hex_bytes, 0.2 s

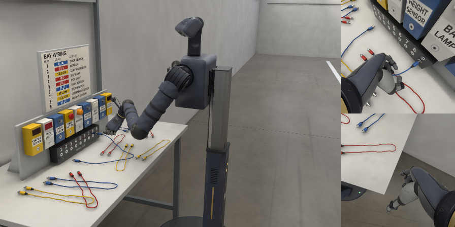R 41 595 2414, 41 84 -37, -76 53 38, 72, tips 15 -12 123, 15 106 124, 6 43 74, -10 40 67, -22 39 60. L -361 725 1988, -23 79 57, 60 -35 72, 11, tips 18 -29 106, 17 -65 108, 7 -44 74, -10 -40 66, -21 -39 60. Base. Camera 803, 1 29 96, 100 -2 0

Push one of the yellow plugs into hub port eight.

80080080080080080041380080080080080080080080080080080080080080080068781A76873D6FDA78E32800800800800800800800800800800800800800800800800800800
